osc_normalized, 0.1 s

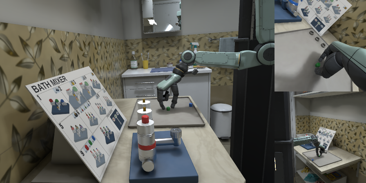R 287 -345 29, 0 1 -100, 76 -65 0, 15, tips 20 33 148, 21 80 150, 8 52 90, -13 48 80. Base. Camera 1104 140 337, -75 -62 -23, -63 78 -7

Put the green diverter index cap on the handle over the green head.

[0.000, -0.001, -0.003, 0.000, 0.000, 0.000, 0.75, 0.000, 0.000, 0.000, 0.000, 0.000, 0.000, 0.000, 0.000, 0.000, 0.000, 0.000, 0.000, 0.000, 0.000, 0.000]
